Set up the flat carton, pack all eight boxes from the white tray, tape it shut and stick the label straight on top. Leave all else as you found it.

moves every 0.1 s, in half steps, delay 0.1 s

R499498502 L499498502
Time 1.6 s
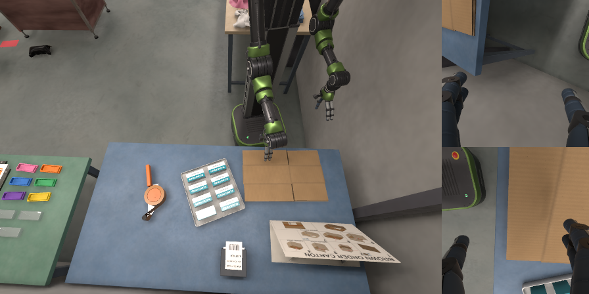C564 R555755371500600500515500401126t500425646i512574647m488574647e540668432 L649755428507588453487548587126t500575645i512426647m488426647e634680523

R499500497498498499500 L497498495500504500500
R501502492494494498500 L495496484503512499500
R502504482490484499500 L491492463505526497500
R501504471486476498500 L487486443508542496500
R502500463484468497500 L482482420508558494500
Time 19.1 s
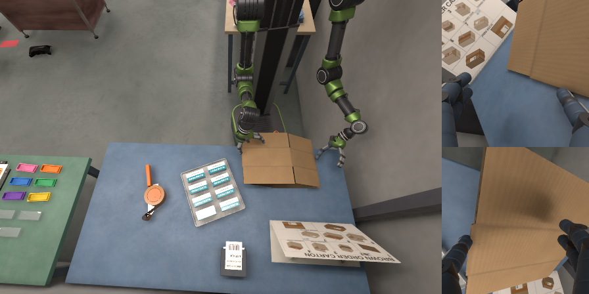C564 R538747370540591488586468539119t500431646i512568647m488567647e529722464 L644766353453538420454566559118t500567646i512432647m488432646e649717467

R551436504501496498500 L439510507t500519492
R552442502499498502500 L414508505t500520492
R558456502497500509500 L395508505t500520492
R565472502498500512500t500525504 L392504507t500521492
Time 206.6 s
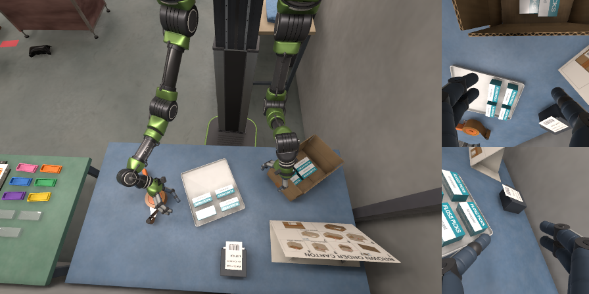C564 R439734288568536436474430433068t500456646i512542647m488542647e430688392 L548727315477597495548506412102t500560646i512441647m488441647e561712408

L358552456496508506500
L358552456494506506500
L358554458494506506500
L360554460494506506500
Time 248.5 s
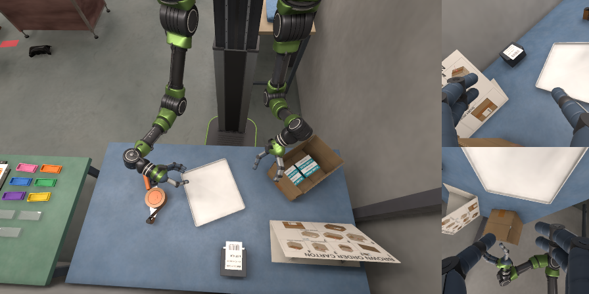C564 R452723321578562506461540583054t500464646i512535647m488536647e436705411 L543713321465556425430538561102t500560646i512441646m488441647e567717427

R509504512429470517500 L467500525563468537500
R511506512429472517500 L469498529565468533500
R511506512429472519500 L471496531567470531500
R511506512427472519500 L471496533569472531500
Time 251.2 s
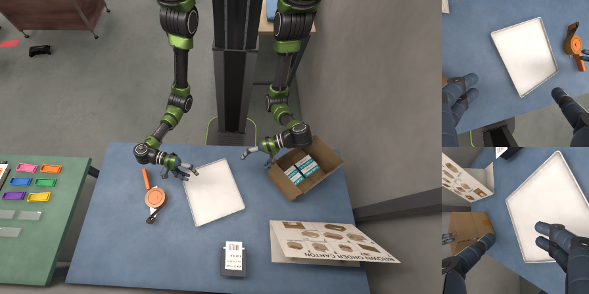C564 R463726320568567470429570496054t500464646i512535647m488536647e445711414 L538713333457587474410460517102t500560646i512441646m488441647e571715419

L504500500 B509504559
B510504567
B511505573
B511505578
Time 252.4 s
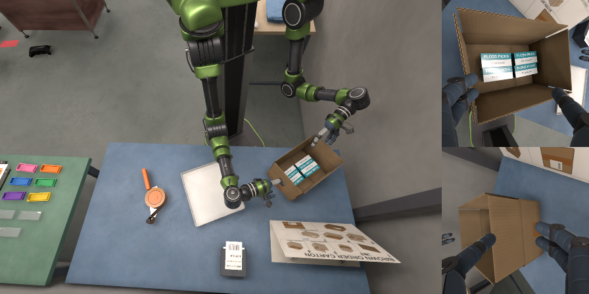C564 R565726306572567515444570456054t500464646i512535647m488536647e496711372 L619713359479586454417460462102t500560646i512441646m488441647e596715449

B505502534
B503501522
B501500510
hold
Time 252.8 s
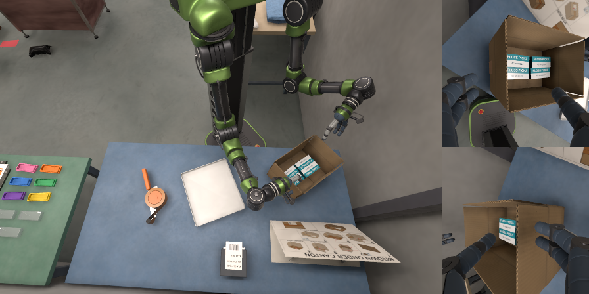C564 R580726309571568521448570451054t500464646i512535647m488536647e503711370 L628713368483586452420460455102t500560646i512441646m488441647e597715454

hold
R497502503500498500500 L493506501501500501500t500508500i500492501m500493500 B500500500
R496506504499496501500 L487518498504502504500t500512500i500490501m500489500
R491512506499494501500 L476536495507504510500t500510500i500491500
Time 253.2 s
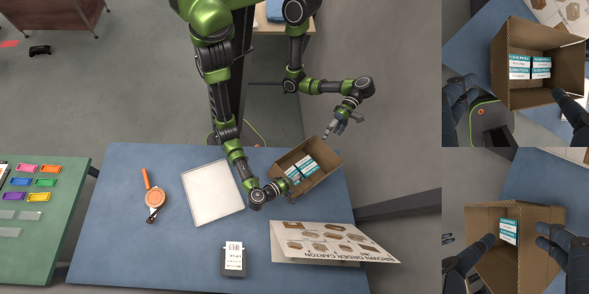C564 R580726309571567522448570451054t500464646i512535647m488536647e503711370 L628714367483587453421460454111t500564646i512436647m488437647e597715454

R487516507497492503500 L465548492510506513500
R484518507497492503500 L458558491513506516500i500498500
R484518507497490503500 L458558491513506516500
R487516507497492503500 L466548494510506513500
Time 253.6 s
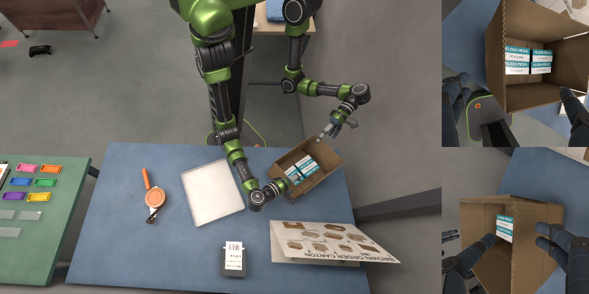C564 R578729310569569524450568447054t500464646i512535647m488536647e503710369 L622722366475588459422456454125t500572646i512430647m488430647e595716454

R491512506500494503500 L475534497506504509500
L486518500503502506500
R497502503500498500500
hold
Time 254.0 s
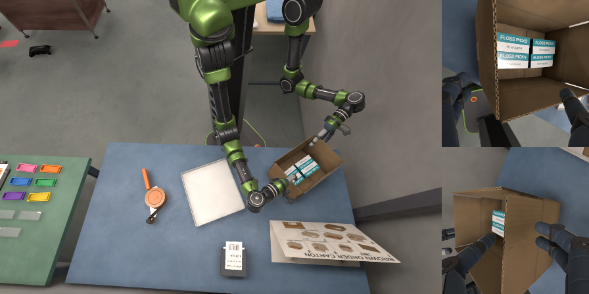C564 R576732311567570526451568445054t500464646i512535647m488536647e503710369 L618728365469588463424454454125t500572646i512429647m488430647e594716455

R499498501
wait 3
R500498503
hold
hold
R506498509 L494500497
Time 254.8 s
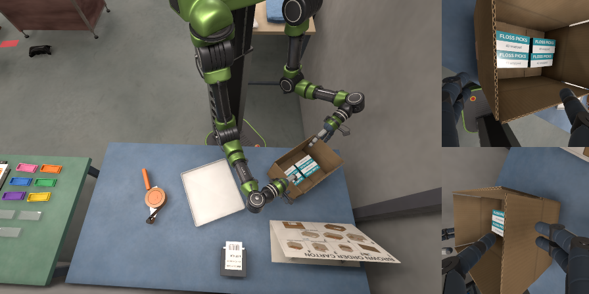C564 R576732311567570526451568445054t500464646i512535647m488536647e503710369 L618728365469587463424454454125t500572646i512429647m488430647e594716455

R511498514499502501500 L486500491
R524498524 L473500481500502497500
R532500533 L464502474503502494500
R543502542500502500500 L452506465506502492500
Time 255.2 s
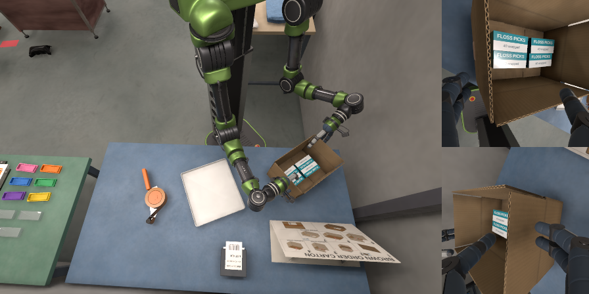C564 R579732313567570525450567445054t500464646i512535647m488536647e503711371 L615729363469588463423454455125t500572646i512429647m488430647e593716454

R550508546 L447512460507500487500
R553518546 L443522458510498485500
R553530543m500497500 L443532458512496480500
R549540539m500495500 L448544461514496478500i500504501
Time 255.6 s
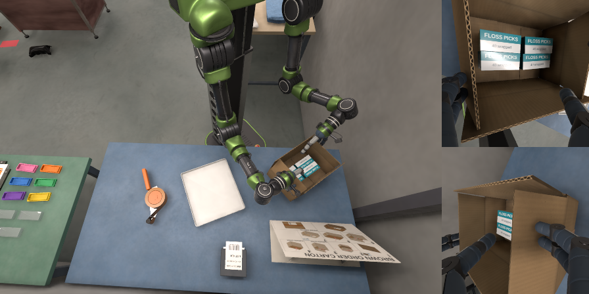C564 R587733320567571524449566445057t500464646i512535647m488540647e505712375 L606731356477592469420464452126t500572646i512426645m488425645e591716451

R542546534m500492500 L454552464514496475500i500506502m500506502
R531546526m500492500 L461560468516496473500m500508503
R521542519501502499500m500495500 L465564473516496473500i500507502m500509503
R510532510 L473562478516496476500i500507502m500510503
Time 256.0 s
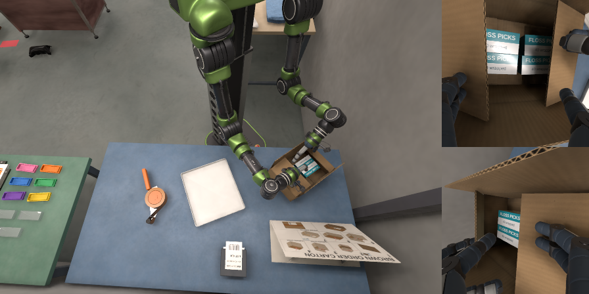C564 R594740325567571524450567445053t500464646i512535647m488532646e506713378 L599740350493597478417482447126t500572646i512427646m488424645e588715448

R500520503m500502501 L480560483513498479500m500511504
R492506497m500505502 L489554489510498485500m500511504
R486498494i500501500m500508502 L496550493506498489500m500512504
R483492491m500509502 L501542496504498493500i500498500m500512504
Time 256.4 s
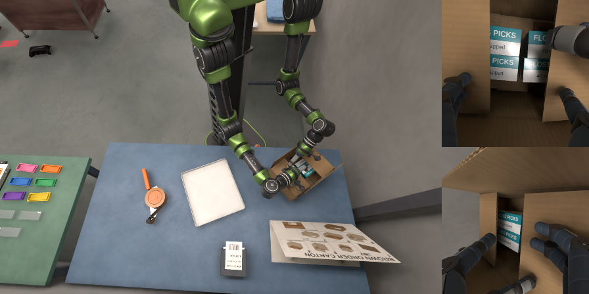C564 R594743325567570524449567446051t500464646i512535647m488530646e506713378 L596750347506599487417498444125t500572645i512433647m488427646e586715445

R485488490m500504500 L501540499503500494500i500497499m500511503
R487490493 L503530497
R492494494 L501522499t500498501m500507502
L503522500500498500500i500499500
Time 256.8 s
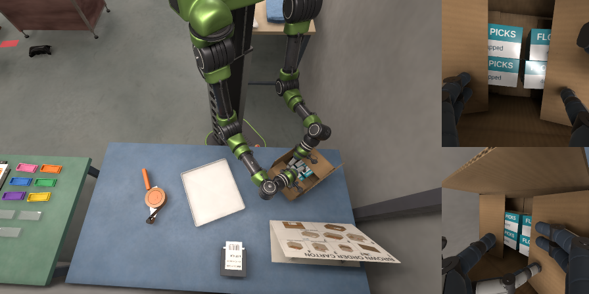C564 R591741324567570524449567446054t500464646i512535647m488536647e505713377 L596754347509599489417502444125t500573645i512430647m488431647e586715445

Lt500498501m500507503
R501500499
Lt500497500
Lm500506502
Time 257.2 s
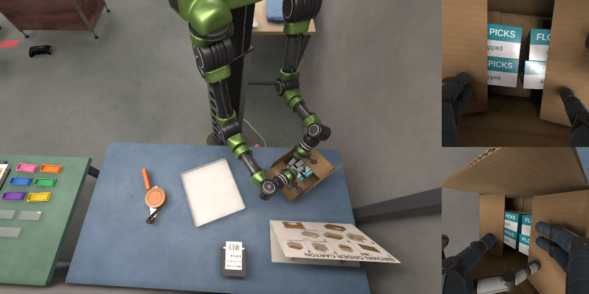C564 R591741324567570524449567446055t500464646i512535647m488536647e505713377 L596754347509599489417502444125t500573645i512429647m488431647e586714444

Lt500497501
hold
hold
R501500499
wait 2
R500492497t500508500i500492500m500491500
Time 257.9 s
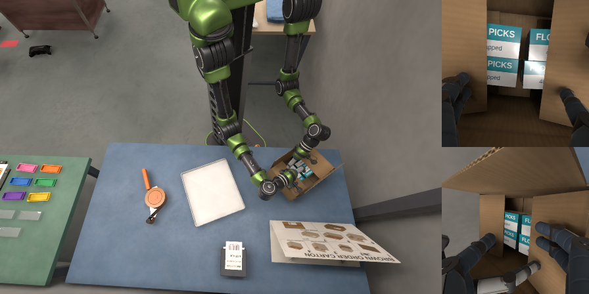C564 R591741323567570524449567446055t500464646i512535647m488536647e505713377 L596754346509599489417502444125t500572645i512429647m488430647e586715444

R499482493501498501500t500512500i500488500m500488500 Lm500506502
R502458484504496504500t500512500i500488500m500488500 Lt500497502
R507436476508496506500t500503499i500498499m500498499
R522412462511494511500t500510497i500492498m500492498
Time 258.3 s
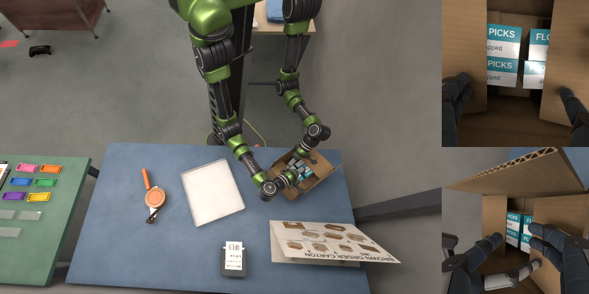C564 R591735321565571526449567446032t500475645i512524646m488525647e507711374 L596754346509599489417501444125t500572646i512429647m488430647e586715444

R536402448513494516500t500502500i500499500m500499500 Lm500505501
R553412431512496521500t500509498i500493499m500493499 Lt500496501
R563440422511500526500t500499501i500499501m500499501
R565486420508504531500t500504499i500497499m500497499
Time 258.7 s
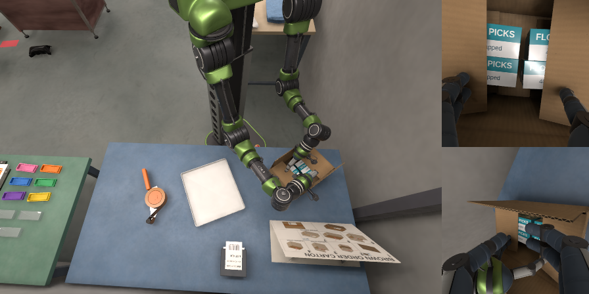C564 R599721311556576534443565450021t500482644i512520646m488520646e516702358 L596754346509599489417501444125t500572646i512429647m488430646e586715444

R558526430505508534500t500509497i500492498m500492498
R537554458505508534500t500497502i500500501m500500501
R517564486504506530500t500495502
R496554518503504523500
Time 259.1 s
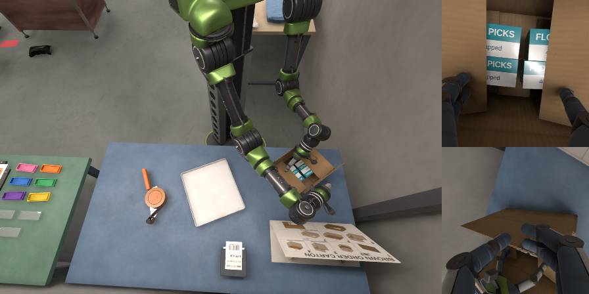C564 R606727302542584535429554455020t500481645i512518646m488518646e525690348 L596754346509599489417501444125t500572645i512429647m488430646e586715445

R480538537501504516500
R468520550i500501500m500501500 Lm500505503
R464512555t500499500
R462516559m500502500
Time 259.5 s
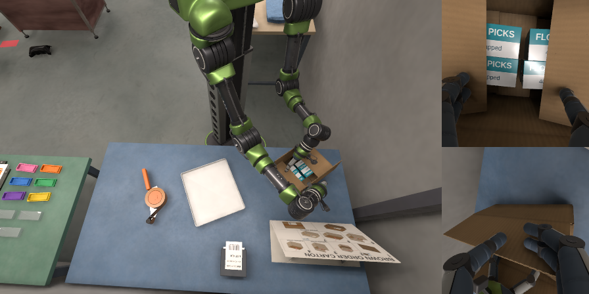C564 R602732309537586534425549456023t500479645i512520647m488519646e522697355 L596754346509599489417501444125t500572646i512429647m488430647e586715445

R461524560
R464534558m500503500
R468544553m500504501
R474554542m500505502
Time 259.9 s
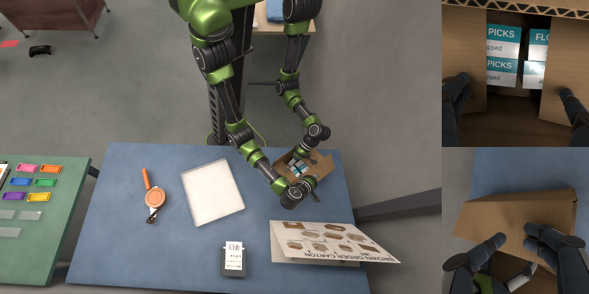C564 R596737318537587534425549456023t500478645i512520647m488517645e516705364 L596754346509599489417501444125t500571646i512429647m488430647e586715444

R478558535m500506502 Lm500505501
R486556525m500507502
R490548518
R494536511m500508502
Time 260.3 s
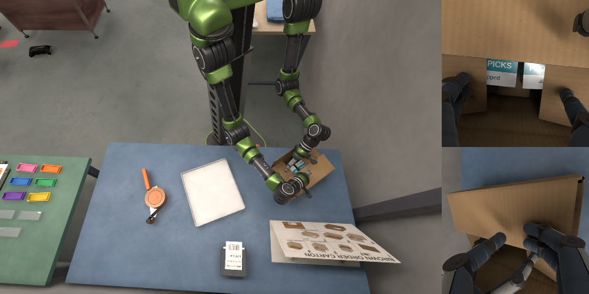C564 R593745323537586534425549456023t500478645i512518646m488519646e513708368 L596754346509599489417501444125t500572645i512429647m488430647e586715444

R497526506i500503501m500507502
hold
Ri500506502
R501514504i500508503m500507503
Ri500509503 L506520503501500499500
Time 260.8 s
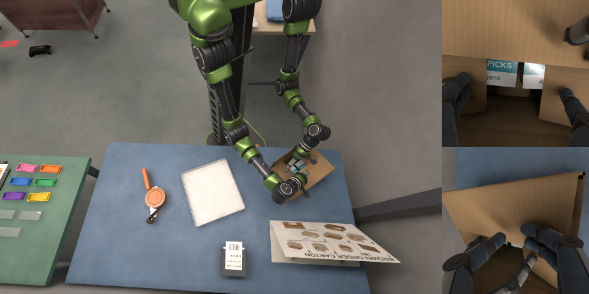C564 R592747323536587534425549456021t500478645i512515645m488519646e513708369 L596754346509599489417501444125t500572645i512429647m488430646e586715444

Ri500510503m500508503
Ri500511504
Ri500512504 Lt500500501i500497500m500501502
Ri500513504m500509503 L506512503t500501501m500500502
Ri500514504m500509503 L506502503m500499502
Ri500515504 L503484503t500502500i500499500
Ri500516504m500509503 L501458504t500502500m500496499
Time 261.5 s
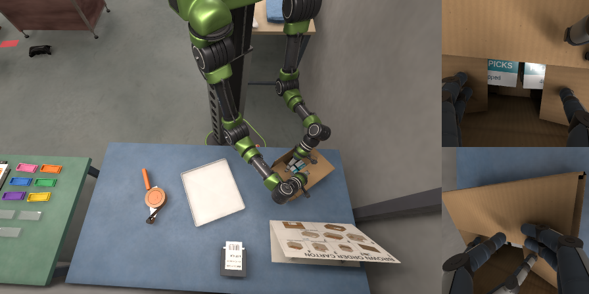C564 R592747323536587534425549456022t500478645i512516645m488519646e513708369 L596753347509599490417502444126t500573646i512426647m488431649e586715444

Ri500517504m500510503 L498424510m500496498
Ri500518505m500510504 L494400517500502500500t500502500m500496498
Ri500519505 L485382528500504503500t500501499
Ri500520505m500510504 L474380542503504506500
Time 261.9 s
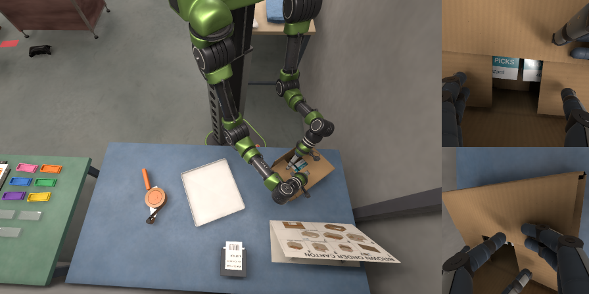C564 R592746323536587534425549456022t500478645i512516646m488520646e513708369 L596740348509599489417502445126t500575646i512426646m488427647e586714443

Ri500520504 L461398560503502511500
Ri500521504 L450430571503500517500
Ri500522504m500510503 L444478571498498518500
L445518559494498517500
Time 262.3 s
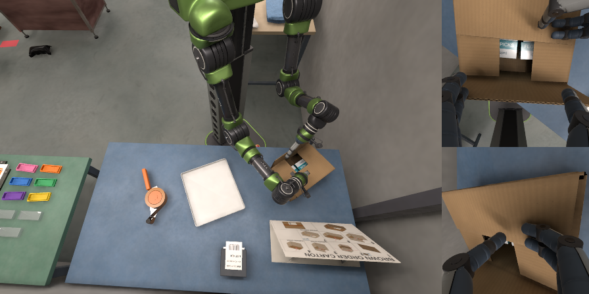C564 R592746323536587534425549456023t500478645i512517646m488520647e513708369 L589724358503599489416496445126t500575645i512426646m488426647e585715447

Ri500523504 L461544526489500511500
Ri500524504m500510503 L482556498487500507500i500503501
Ri500524504 L507556470490500507500i500508504
Ri500524504 L527554454493500510500i500514507
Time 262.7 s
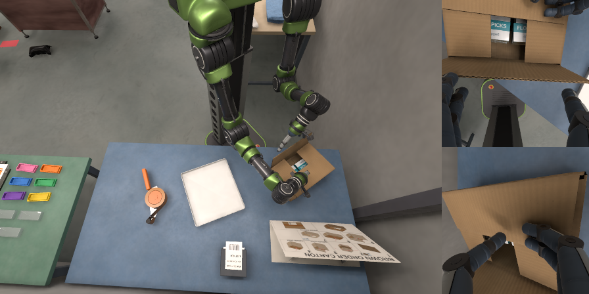C564 R592746323537586534425549455023t500478645i512518646m488520647e513708369 L581726362502599483416492446126t500575645i512413640m488426647e583717453

Ri500525504 L543554444i500522511
Rm500511503 L547558443i500527513
R500520503503500503500i500526504 L546564447i500532514
L540546447i500522508
